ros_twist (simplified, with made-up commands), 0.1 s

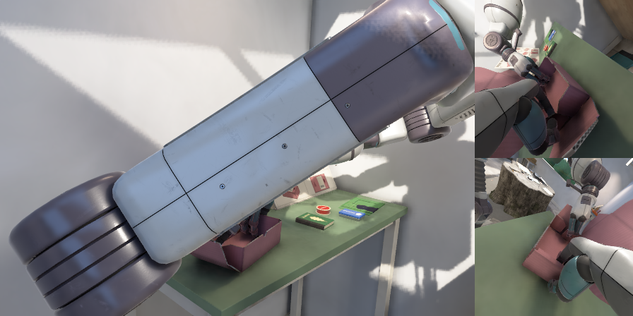R 638 -121 824, 12 2 -99, -19 98 0, 7, tips 21 47 151, 29 74 153, 6 75 154. L 606 83 838, 43 7 -90, -20 98 -2, 0, tips 24 -46 132, 28 -65 136, 9 -56 79. Base. Camera -67 669 1267, 69 -69 -21, -70 -71 3

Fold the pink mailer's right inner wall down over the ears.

right_twist: {linear: {x: -0.052, y: -0.003, z: -0.002}, angular: {x: -0.01, y: 0.00, z: -0.50}}
right_gripper: {position: 0.000}
right_thumb: {thumb_x: 0.000, thumb_y: 0.000, thumb_z: 0.000}
right_index: {index_x: 0.001, index_y: -0.015, index_z: -0.004}
right_middle: {middle_x: 0.002, middle_y: -0.010, middle_z: -0.004}
left_twist: {linear: {x: 0.067, y: -0.002, z: 0.014}, angular: {x: 0.01, y: 0.00, z: -0.50}}
left_gripper: {position: 0.000}
left_thumb: {thumb_x: 0.000, thumb_y: 0.000, thumb_z: 0.000}
left_index: {index_x: 0.000, index_y: 0.000, index_z: 0.000}
left_middle: {middle_x: 0.000, middle_y: 0.000, middle_z: 0.000}
cmd_vel: {linear: {x: 0.000, y: 0.000}, angular: {z: 0.00}}
